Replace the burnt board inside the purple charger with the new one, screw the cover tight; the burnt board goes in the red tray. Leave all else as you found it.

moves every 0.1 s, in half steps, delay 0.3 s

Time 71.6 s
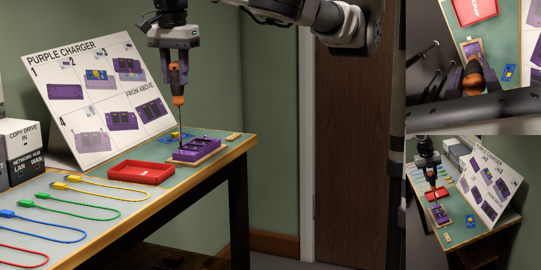C517 R479581624501600501428500569033e528528548

R501500504500624502500e484538501
R501500506500624500500e492506503
R501500506500624500500
R503498504500624502500e500492502
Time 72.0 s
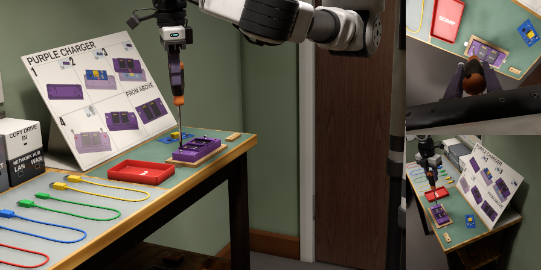C517 R479581625501600500508499600033e524537548

R503500504502624502500e500496502
R504500501500622502500e506488499
R504500501500624500500e500500500
R504500499500624500500e498510498
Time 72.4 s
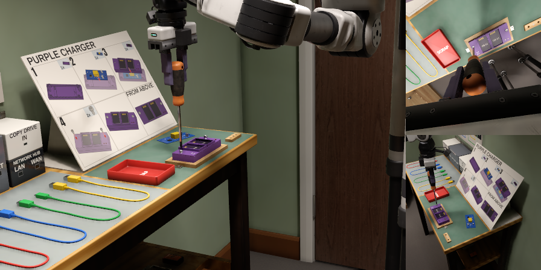C517 R479581626500600500582500557033e524536549

R504500499500624500500e502502498
R504500499500624502500e502506498
R506498497500624502500e508494497
R504500497500624500500e505500495
